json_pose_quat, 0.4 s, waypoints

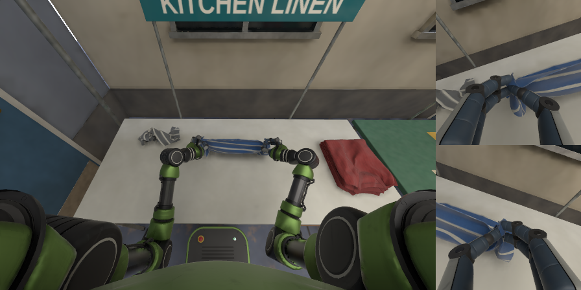R 579 -280 972, 88 12 -45, 28 -91 30, 0, tips 0 -17 142, 12 -5 144, -12 -4 143. L 578 94 987, 88 -11 -46, -27 -92 -29, 0, tips 0 7 143, 12 -2 145, -12 -1 146. Base. Head 0 55. Camera 105 0 1620, 57 0 -82, 0 -100 0
{"right": {"position": [0.579, -0.280, 0.972], "rotation": [0.056, 0.828, 0.202, 0.520], "gripper": 0.000, "thumb": [0.000, -0.017, 0.142], "index": [0.012, -0.005, 0.144], "middle": [-0.012, -0.004, 0.143]}, "left": {"position": [0.578, 0.094, 0.987], "rotation": [0.054, -0.831, 0.198, -0.517], "gripper": 0.000, "thumb": [0.000, 0.007, 0.143], "index": [0.012, -0.002, 0.145], "middle": [-0.012, -0.001, 0.146]}, "base": [0.000, 0.000, 0.000], "head": [0.000, 0.960]}

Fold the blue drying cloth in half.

{"right": {"position": [0.521, -0.279, 0.918], "rotation": [0.049, 0.858, 0.202, 0.470], "thumb": [0.000, 0.006, 0.130], "index": [0.012, -0.023, 0.131], "middle": [-0.012, -0.022, 0.132]}, "left": {"position": [0.520, 0.094, 0.933], "rotation": [0.050, -0.860, 0.201, -0.467], "thumb": [0.000, -0.019, 0.127], "index": [0.012, 0.020, 0.132], "middle": [-0.012, 0.022, 0.132]}, "head": [-0.001, 0.957]}
